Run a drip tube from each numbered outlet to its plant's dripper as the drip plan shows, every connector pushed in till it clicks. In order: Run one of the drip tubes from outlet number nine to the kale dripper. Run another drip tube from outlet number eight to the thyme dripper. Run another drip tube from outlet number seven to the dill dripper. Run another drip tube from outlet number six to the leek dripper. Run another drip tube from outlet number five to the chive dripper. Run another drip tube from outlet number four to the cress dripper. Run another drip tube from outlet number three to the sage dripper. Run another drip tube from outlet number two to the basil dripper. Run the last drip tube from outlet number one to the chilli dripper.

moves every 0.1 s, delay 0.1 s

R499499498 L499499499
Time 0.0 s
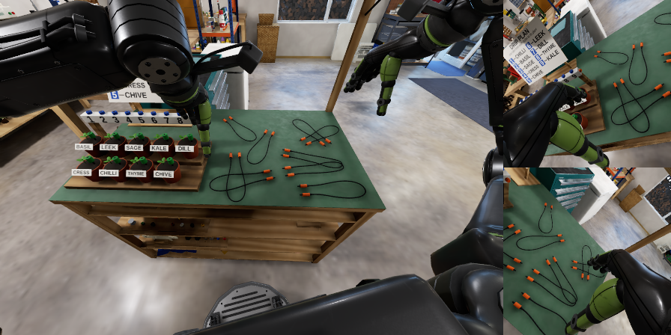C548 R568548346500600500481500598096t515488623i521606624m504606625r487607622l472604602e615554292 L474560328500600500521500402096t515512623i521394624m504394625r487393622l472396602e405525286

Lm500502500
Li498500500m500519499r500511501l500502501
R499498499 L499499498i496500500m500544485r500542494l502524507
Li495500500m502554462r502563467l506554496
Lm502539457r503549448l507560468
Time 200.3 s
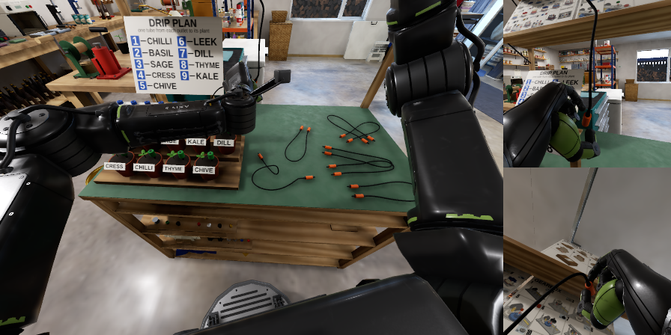C548 R520442383480500598500400500001t518534606i518557608m506544565r490542557l479541552e568528318 L502553378535554577547561436018t517476606i517430608m507457574r490460566l478461560e425542299

Li500505500
Lt500499500i501505500
Lt500498500i501505500
Lt500497500i501505500
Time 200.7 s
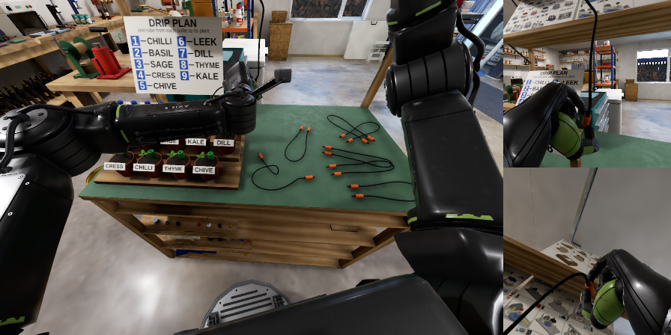C548 R520442383480500598500400500001t518534606i518557608m506544565r490542557l479541552e568528318 L502552378535554577547561436010t517472607i518437608m507457574r490460566l478461560e425542299

Lt500496500i500505500
Lt500496500i500505500
Lt500496500i500505500
Lt500500499i500501499
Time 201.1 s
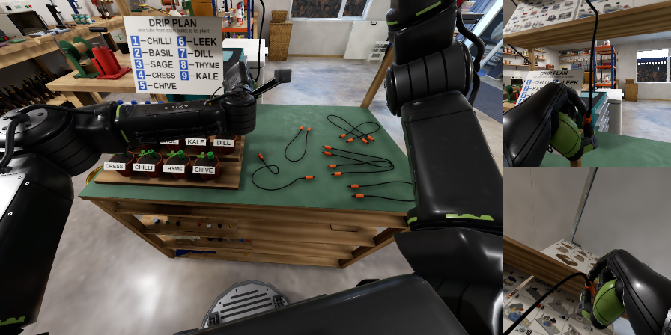C548 R520442383480500598500400500001t518534606i518557608m506544565r490542557l479541552e568528318 L502552378535554577547561436004t517468607i518442608m507457574r490460566l478461560e425542299

Lt501497498i501504497m500500498r500500498l501500498
Lt501494496i501506495m500500497r500500497
Lt501493496i501507496m500500497r500500497l501500497
Lt501493497i502509496m500500497r500500497
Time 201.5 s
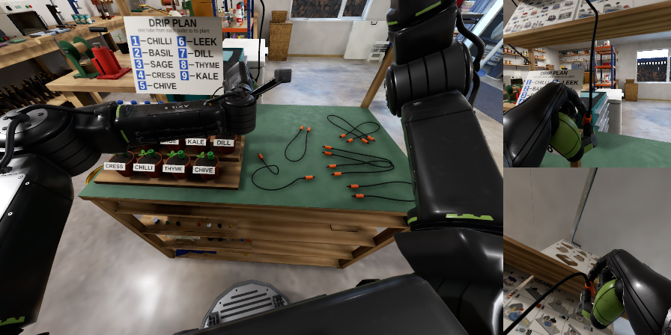C548 R520442383480500598500400500001t518534606i518557608m506544565r490542557l479541552e568528318 L502552378535554577547561436002t518467606i518443608m507457572r490460564l479461558e425542299

Lt500493497m500500497r500500497l501500497
L499498498m500500497r500500497
L498498498m500500497r500500497l500500498
Lm500500497r500500497l500500498
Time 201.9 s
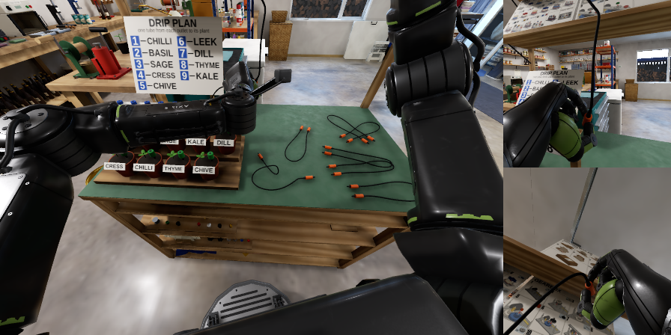C548 R520442383480500598500400500001t518534606i518557608m506544565r490542557l479541552e568528318 L502552378535554577547561436001t518467606i520444609m507457569r490460561l480461555e425542299

hold
Lm500500497r500499498l500499498
hold
R502510499
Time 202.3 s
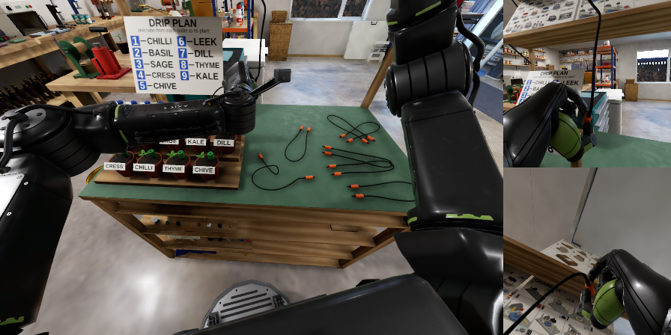C548 R520442383480500598500400500001t518534606i518557608m506544565r490542557l479541552e569528318 L502552378535554577547561436001t517466606i520444609m507457565r491460558l479460553e424542298

R508530500 Lm500499499r499499499l500499499
R514544501498501500500 L497491498502500501500
R517546499494501499500i501496498 L492476498505501503500
R519542496489501498500i501495498m500501499e530519493 L488465496508501505500t501493497m500499499r500498499l500499499e488482493
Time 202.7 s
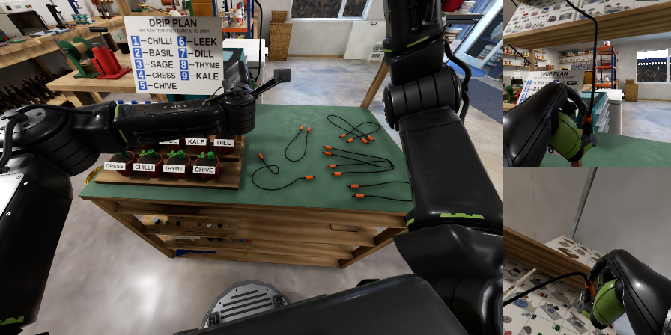C548 R523453384481501598500400502001t518534606i518557608m506544565r490542557l479541552e574538319 L501551377535553577547562437002t517466606i520444609m507456563r490459557l478459551e424542298

R520536493485501498500t500506497i501494497r500500499e530508490 L486463495509501506500e489480492
R520531492483501498500m500501498r500501499l500501499 L486463495508501506500e489483492
R520528493482502498500t501507496i501493496 L486464496508502505500e488486492
R520525494481502498500t501508496r500501499 L487464497509502505500e488486491
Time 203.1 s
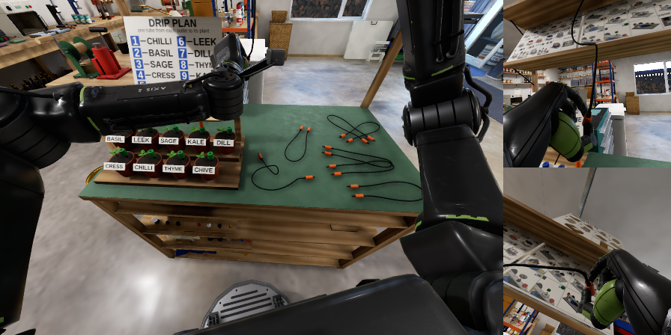C548 R532471382482521596498402521001t517535606i519556608m506545564r490542557l478541552e587544315 L496535377532546583540573444002t517466607i520444609m507455563r490457556l478458550e419534295

R519524494481502497500 L487464498509501505500e490486491
R519524493482502497500 L489464498509501505500e492487492
R518524492482502498500t501507497 L492462497509502505500e494487492
R516526492482502498500 L494461498509502506500e497487493
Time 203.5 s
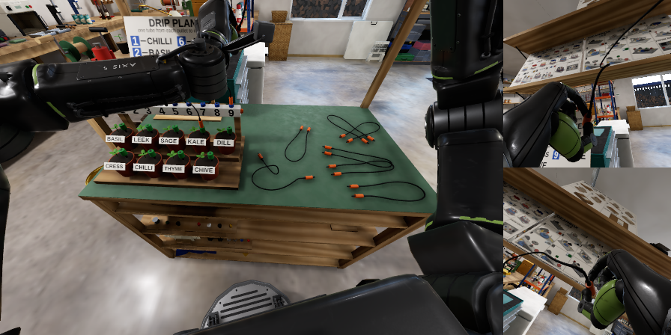C548 R542484379486547587497412547001t517535606i519556608m506545563r490543556l478542551e594543311 L491520376530537588533582454002t517466607i520444609m507455562r490457556l478458550e414528291

R513528492482501498500 L497462499509501506500e500487494
R509529492482501498500 L500462499509501505500e504487496
R507531492482502498500 L503462499509502505500e506488497
R503533491482502497500 L506462500509502505500e508489498
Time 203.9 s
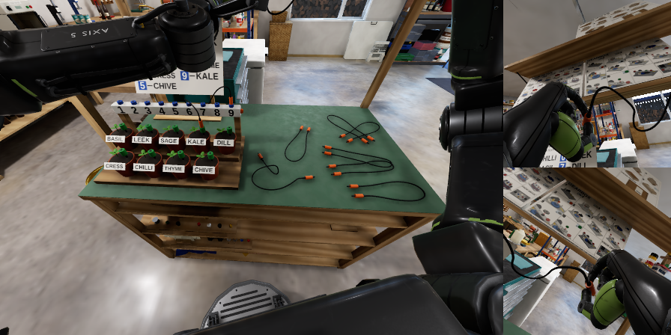C548 R548498376489569571496428569001t517535606i519556608m506545563r490543556l478542551e597542309 L490503377529528591524590464002t517466607i520444609m507455562r490457556l478458550e414521288

R500535491482502497500 L508463501509501505500e512489500
R498538490482502498500 L510463502509501505500e515489500
R496539490483502498500 L512465502509501505500e517490501
R494540490483502498500 L513465502508501505500e519491501
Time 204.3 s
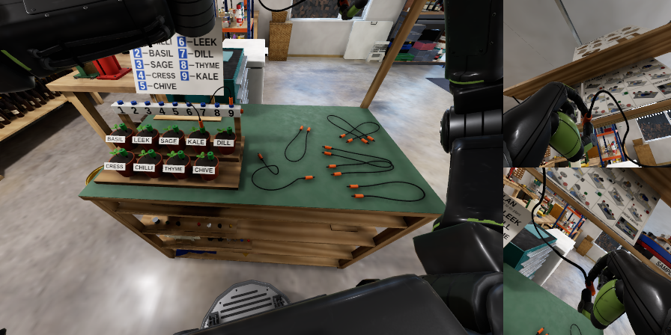C548 R549515371494586551497449586001t517535606i519556608m506545563r490543556l478542551e598544308 L494487378529518594516596476002t517466607i520444609m507455562r490457556l478458550e419516288

R493540489482502498500 L514464502508502505500e520491502
R492541489482501497500e500505501 L515466502509502505500e522492502
R492540489482501497500e505497496 L514466502509501505500t502494497i501509494
R494541490482502498500e506496495 L515466502508501505500
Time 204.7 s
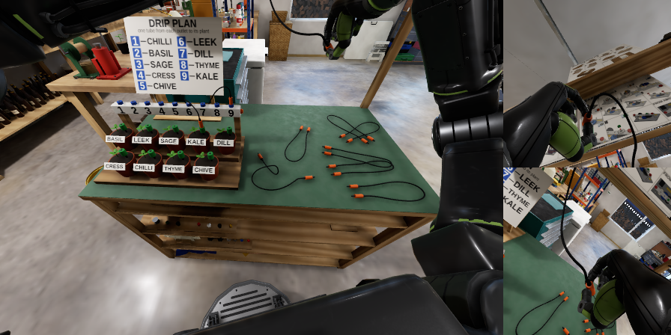C548 R546536366498597523498477597001t517535606i519556608m506545563r490543556l478542551e599546308 L501469380531508595506599490002t517466607i520444609m507455562r490457556l478458550e430511287

R494540489482502499500e504499497 L515465501508501504500
R495531491487501499500e501499499 L511473500507501503500
R497514496494501499500 L504487500
Rt501506498
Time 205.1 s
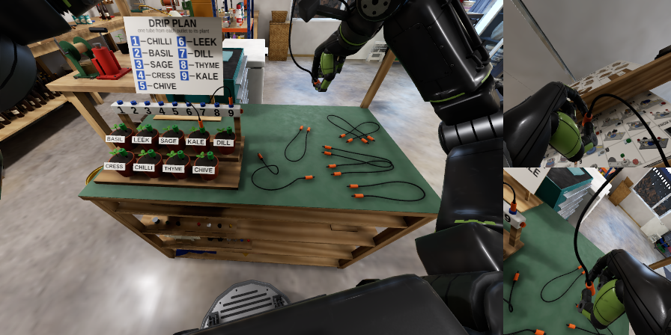C548 R544552361500600501500499600001t517535606i519556608m506545563r490543556l478542551e600545307 L507457381531500595500600500002t518467607i519444608m507455562r490457556l478458550e438509288

Rt501503499i501496498
hold
Rm500499501r500499501l500499501
Rm500499502
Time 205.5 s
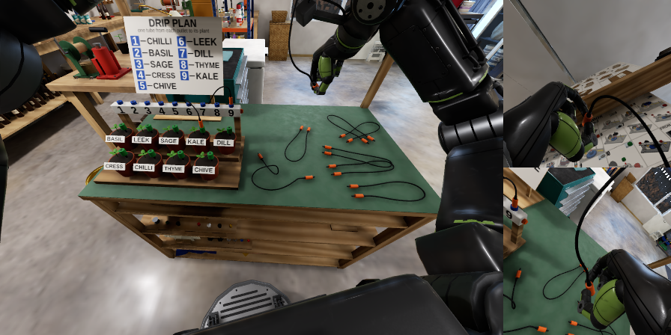C548 R544552361500600500500500600001t518534606i519556608m506545563r490543556l478542551e600545307 L507457381531500595500600500002t518467607i519444608m507455562r490457556l478458550e438509288

Rl501499501 L500499498
hold
hold
hold
R499499498t500503499i500497499
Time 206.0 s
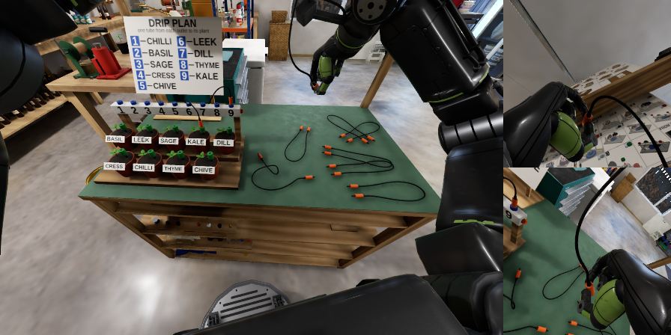C548 R544552362500600500500500600001t518534606i519556608m506544565r490542557l479541552e600545307 L507457381532500595500600500002t518467607i519444608m507455562r490457556l478458550e438509288

Rt500501500i500499500
Rt500499500i500501500
Rt500497500i500503500
Rt500495500i500505499
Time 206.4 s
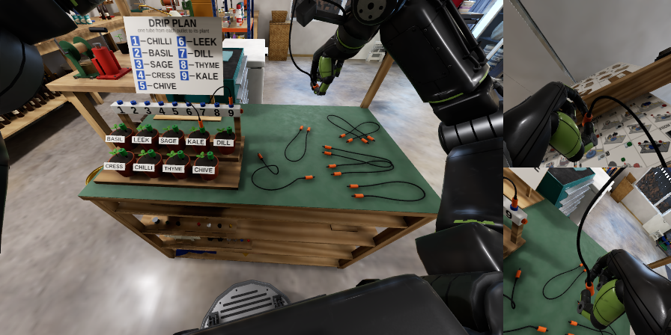C548 R544552361500600501500499600003t517533607i519558608m506544565r490542557l479541552e600545307 L507457381532500595500600500002t518467607i519444608m507455562r490457556l478458550e438509288

Rt499489500i498514499m500499504r500499504l500500502
Rt499491501i498511500m500500506l500499503
Rt500495500m500500506
Rm500500505r500500502
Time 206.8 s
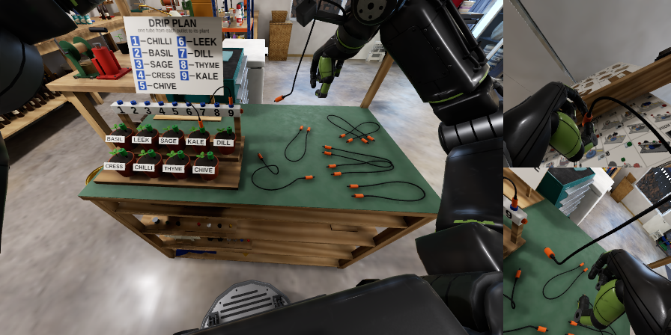C548 R544552361500600500500500600019t517523607i517570608m506544570r490541561l478540555e600545307 L507457381531500595500600500002t518467607i519444608m507455562r490457556l478458550e438509288

Rt500500499r500500502l500500502
Rm500500502r500500502
Rr500500502
Rr500500502l500500502
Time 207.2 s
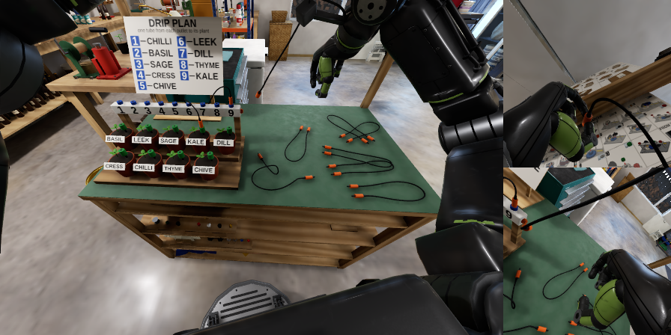C548 R544552361500600500500500600019t517523606i517571608m506543574r490541563l478540557e600545307 L507457381532500595500600500002t518467607i519444608m507455562r490457556l478458550e438509288

Rr500500502
R502498498
R515497494500500502500r500499501l501500501
R526497490500501506500r500499501
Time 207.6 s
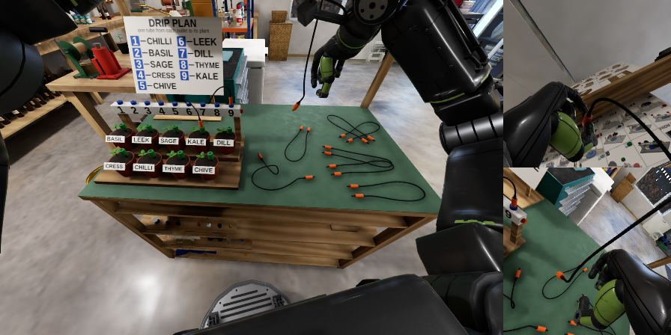C548 R545552361500600500500500600019t517523606i517571608m506544574r490541565l478540558e600545307 L507457381532500595500600500002t518467607i519444608m507455562r490457556l478458550e439509288

R518504492501503511500l501499501
R502512496501504514500
R492516498501504515500 L498499498
R490517499502504516500 L496499499500500500500
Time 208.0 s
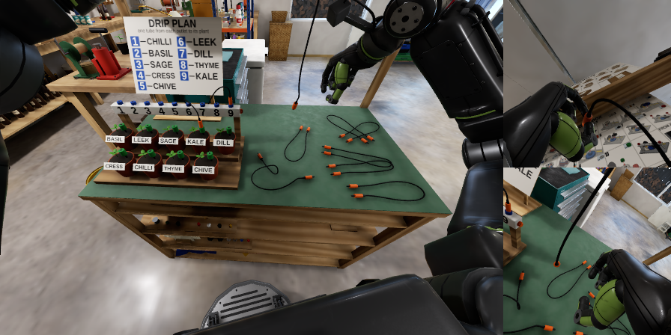C548 R550555359483598502505499600019t517523606i517571608m506544574r490540566l479539560e609550300 L507457381532500595500600500002t518467607i519444608m507455562r490457556l478458550e438509288

R491517498502505516500
R492517498502505516500
R491517498502505517500
R491517498502504517500
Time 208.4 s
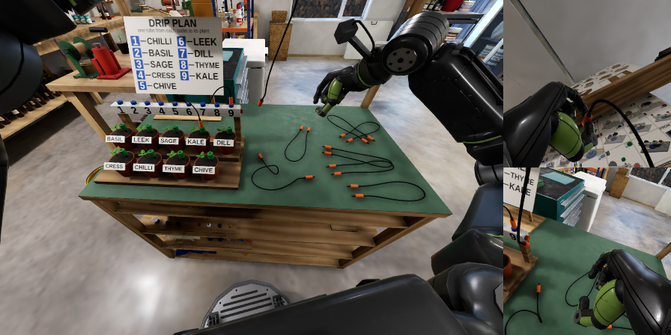C548 R545563359460591507513497599019t517523606i517571608m506544574r490540566l479539560e615556292 L507457381532500595500600500002t518467607i519444608m507455562r490457556l478458550e438509288

R491517498501504516500 L499499498
R491517498501505516500
R491517498502505516500
R491516498502504515500
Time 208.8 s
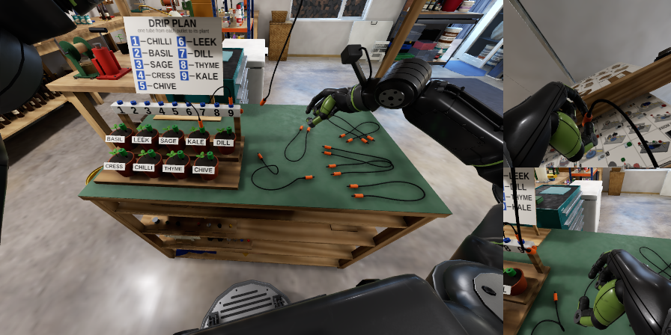C548 R541571359439578513520499598019t517523606i517571608m506544574r490540566l479539560e620560284 L507457381532500595500600500002t518467607i519444608m507455562r490457556l478458550e438509288

R494510498501502509500
hold
hold
hold
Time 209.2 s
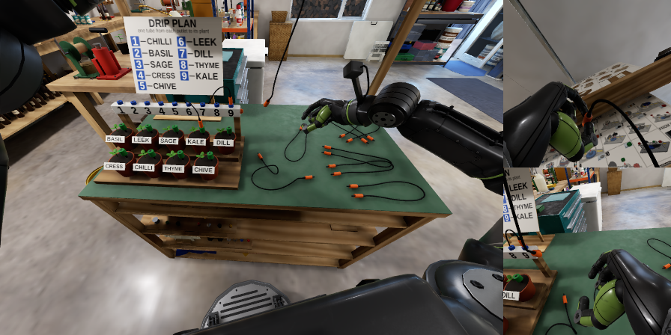C548 R539574359431571516523500597019t517523606i517571608m506544574r490540566l479539560e623561280 L507457381532500595500600500002t518467607i519444608m507455562r490457556l478458550e438509288

hold
hold
hold
R498499499
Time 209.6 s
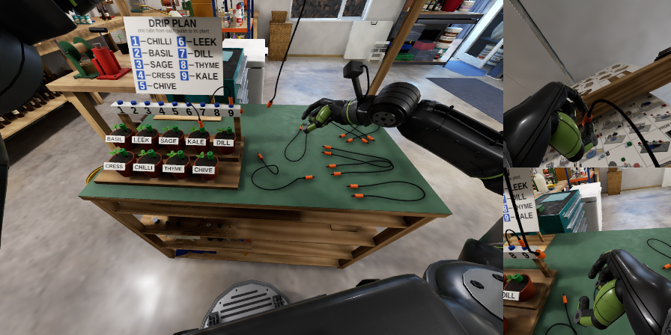C548 R539574359431571516523500597019t517523606i517571608m506544574r490540566l479539560e623561280 L507457381532500595500600500002t518467607i519444608m507455562r490457556l478458550e438509288

hold
hold
hold
hold
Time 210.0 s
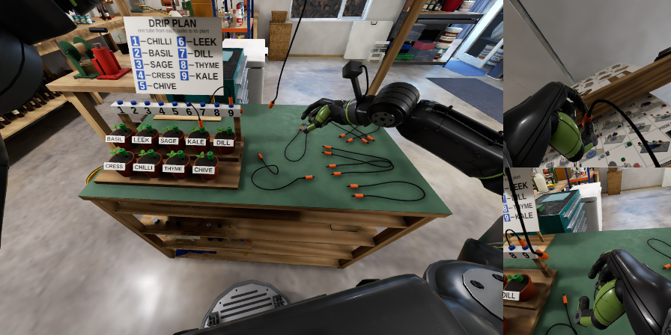C548 R538574359431571516523500597019t517523606i517571608m506544574r490540566l479539560e623561280 L507457381532500595500600500002t518467607i519444608m507455562r490457556l478458550e438509288

hold
hold
hold
hold
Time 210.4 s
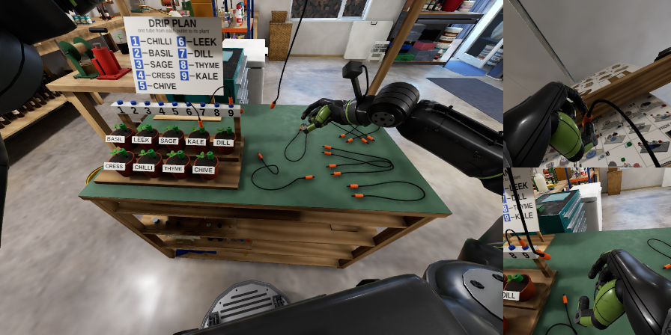C548 R538574359431571516523500597019t517523606i517571608m506544574r490540566l479539560e623561280 L507457381532500595500600500002t518467607i519444608m507455562r490457556l478458550e438509288

hold
hold
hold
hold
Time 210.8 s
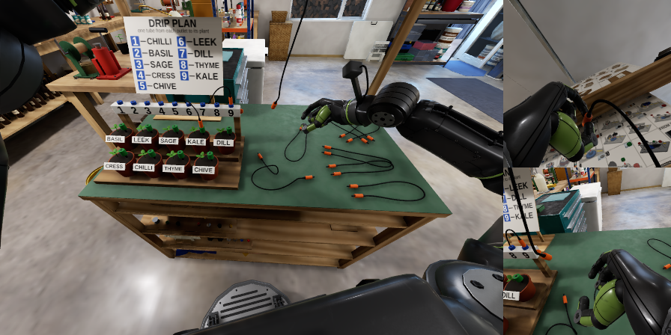C548 R538574359432571516523500597019t517523606i517571608m506544574r490540566l479539560e623561280 L507457381532500595500600500002t518467607i519444608m507455562r490457556l478458550e438509288

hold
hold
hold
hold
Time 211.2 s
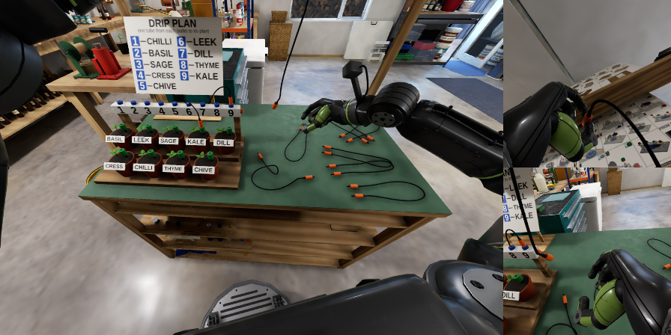C548 R538574359432571516523500597019t517523606i517571608m506544574r490540566l479539560e623561280 L507457381532500595500600500002t518467607i519444608m507455562r490457556l478458550e438509288

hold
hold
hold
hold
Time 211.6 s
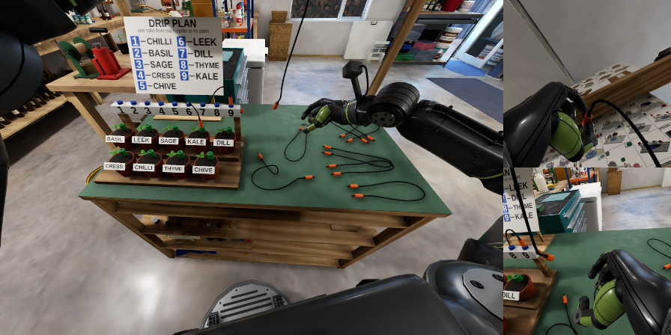C548 R538574359432571516523500597019t517523606i517571608m506544574r490540566l479539560e623561280 L507457381532500595500600500002t518467607i519444608m507455562r490457556l478458550e438509288

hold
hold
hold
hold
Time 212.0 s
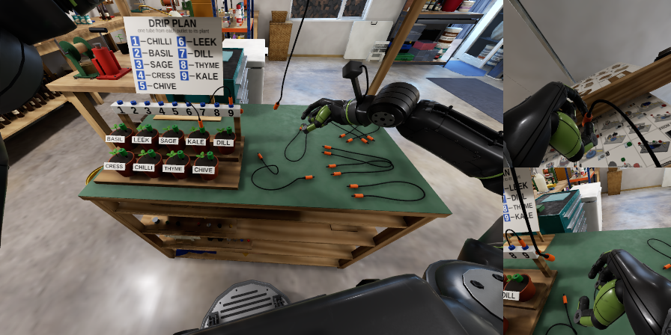C548 R538574359432571516523500597019t517523606i517571608m506544574r490540566l479539560e623561280 L507457381532500595500600500002t518467607i519444608m507455562r490457556l478458550e438509288

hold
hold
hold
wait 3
R495497504507500501500
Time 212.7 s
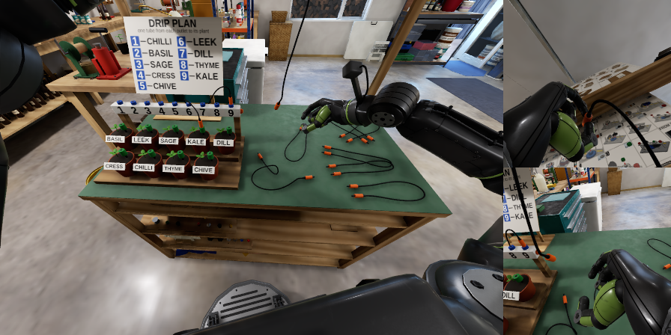C548 R538574359432571516523500597019t517523606i517571608m506544574r490540566l479539560e623561280 L507457381532500595500600500002t518467607i519444608m507455562r490457556l478458550e438509288

R491495508514499503500
R488495509516498503500
R488495509516498503500
R488495509517498503500e498506502
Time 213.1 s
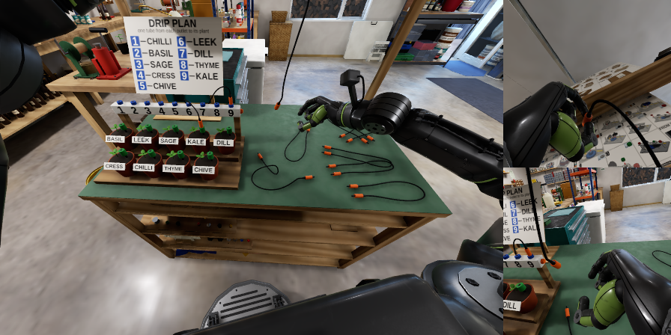C548 R535573363429565527521482596019t517523606i517571608m506544574r490540566l479539560e622563280 L507457381532500595500600500002t518467607i519444608m507455562r490457556l478458550e438509288

R489495509517499503500
R489495509516499503500
R489495510516498503500
R489495510517498503500
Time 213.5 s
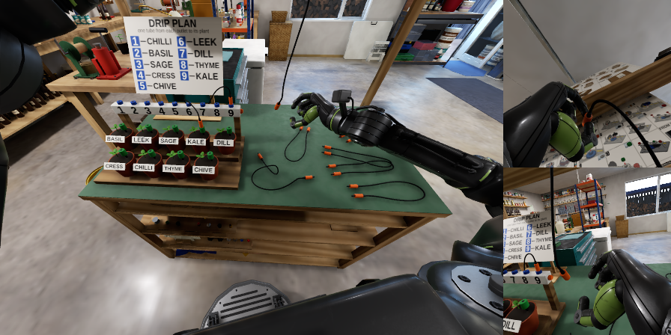C548 R531571368426555539520463591019t517523606i517571608m506544574r490540566l479539560e621567282 L507457381532500595500600500002t518467607i519444608m507455562r490457556l478458550e438509288

R489496509516498503500
R494497505509499502500
R498498501
R499498499501501500500
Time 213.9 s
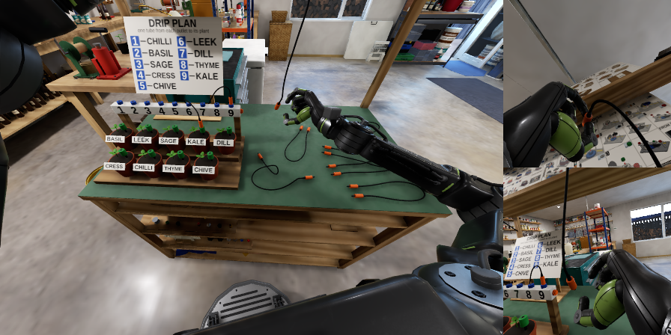C548 R527569372423544546518446582019t517523606i517571608m506544574r490540566l479539560e618575283 L507457381532500595500600500002t518467607i519444608m507455562r490457556l478458550e438509288

hold
hold
R491496497502499501500
R483494496504498502500
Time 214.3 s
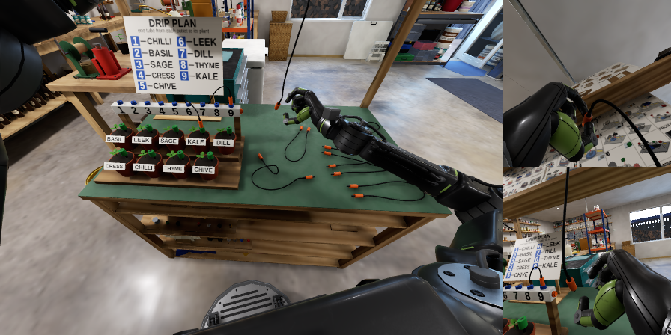C548 R527569372423543547519445581019t517523606i517571608m506544574r490540566l479539560e617576284 L507457381532500595500600500002t518467607i519444608m507455562r490457556l478458550e438509288

R482494497
R486495498
hold
hold
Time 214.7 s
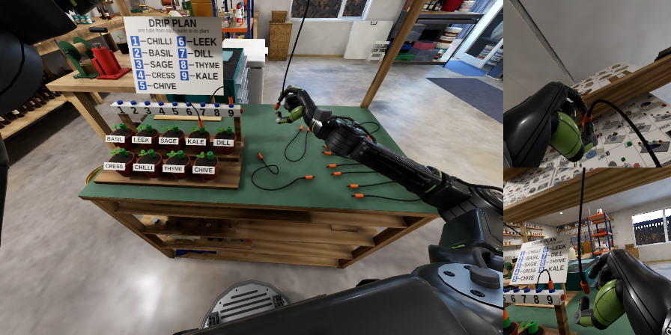C548 R520567372422540547519443580019t517523606i517571608m506544574r490540566l479539560e614580287 L507457381532500595500600500002t518467607i519444608m507455562r490457556l478458550e438509288

R499499499
hold
Rt501505500i501495500
hold
